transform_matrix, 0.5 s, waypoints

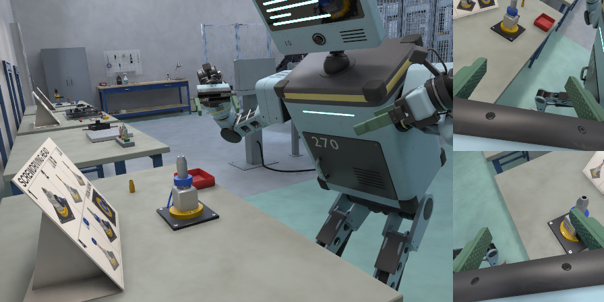R 330 -299 288, 41 78 -48, 89 -46 3, 110. L 328 225 296, 15 -89 -42, -97 -21 9, 110. Base. Camera 1000 613 432, -59 -77 -24, -78 62 -7
right matrix: 0.197 0.890 0.411 0.330 0.434 -0.455 0.777 -0.299 0.879 0.025 -0.476 0.288; gripper: 0.110
left matrix: 0.166 -0.974 0.153 0.328 -0.398 -0.208 -0.893 0.225 0.902 0.087 -0.423 0.296; gripper: 0.110
base: 0.000 0.000 0.000

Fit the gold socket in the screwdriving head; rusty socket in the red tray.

right matrix: 0.566 0.770 0.294 0.431 0.646 -0.636 0.422 -0.270 0.512 -0.049 -0.857 0.260
left matrix: 0.166 -0.974 0.152 0.329 -0.400 -0.207 -0.893 0.224 0.901 0.088 -0.424 0.296
base: 0.000 -0.001 0.000
